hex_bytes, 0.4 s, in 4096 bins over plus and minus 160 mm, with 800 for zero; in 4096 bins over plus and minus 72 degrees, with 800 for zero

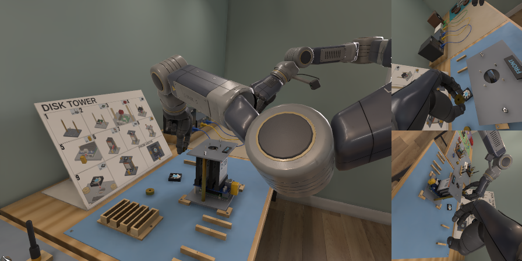R 197 155 749, -34 88 32, -68 0 -73, 33, tips 15 23 124, 24 71 125, 6 71 125, -10 40 66, -22 39 59. L -36 224 609, -8 100 4, -16 2 -99, 17, tips 15 -29 124, 24 -60 126, 6 -61 125, -10 -42 56, -22 -42 51. Base. Camera 362, 1 27 96, 100 -2 0

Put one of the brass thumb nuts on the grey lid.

800800800800800800A8E800800800800800800800800800800800800800800800B1263E5BF8027FD81BFAA800800800800800800800800800800800800800800800800800800
